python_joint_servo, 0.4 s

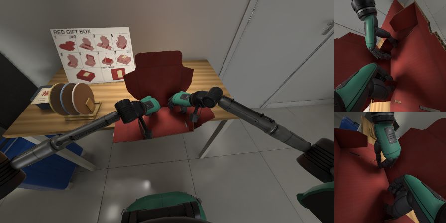R joints 43 49 -48 109 55 -45 -8, 533 -111 788, 22 6 -97, 60 77 19, 36, tips 15 22 124, 21 72 125, 4 72 125, -12 73 122, -27 75 109. L joints 55 36 -68 111 23 -56 8, 529 18 789, 43 16 -89, -51 85 -9, 0, tips 14 -41 123, 21 -54 126, 4 -52 124, -12 -49 122, -27 -50 109. Torso joints 204. Base. Camera 158 -10 1246, 63 -9 -77, -12 -99 2
right.servo_j([0.750, 0.863, -0.846, 1.900, 0.955, -0.791, -0.145])
right.gripper.move(0.036)
right.move_thumb(0.015, 0.022, 0.124)
right.move_index(0.021, 0.072, 0.125)
right.move_middle(0.004, 0.072, 0.125)
right.move_ring(-0.012, 0.073, 0.122)
right.move_little(-0.027, 0.075, 0.109)
left.servo_j([0.965, 0.636, -1.192, 1.932, 0.401, -0.975, 0.133])
left.gripper.move(0.000)
left.move_thumb(0.014, -0.041, 0.123)
left.move_index(0.021, -0.054, 0.126)
left.move_middle(0.004, -0.052, 0.124)
left.move_ring(-0.012, -0.049, 0.122)
left.move_little(-0.027, -0.050, 0.109)
torso.move(0.204)
base.move(0.000, 0.000, 0.000)

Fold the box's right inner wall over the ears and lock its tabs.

right.servo_j([0.886, 0.815, -0.904, 1.776, 1.293, -0.953, -0.541])
right.move_thumb(0.015, 0.021, 0.124)
right.move_index(0.021, 0.073, 0.125)
right.move_ring(-0.012, 0.072, 0.122)
left.servo_j([0.963, 0.636, -1.192, 1.932, 0.398, -0.971, 0.134])
left.move_thumb(0.019, -0.078, 0.101)
left.move_index(0.019, -0.030, 0.113)
left.move_middle(0.005, -0.042, 0.118)
left.move_ring(-0.011, -0.042, 0.118)
left.move_little(-0.026, -0.050, 0.108)
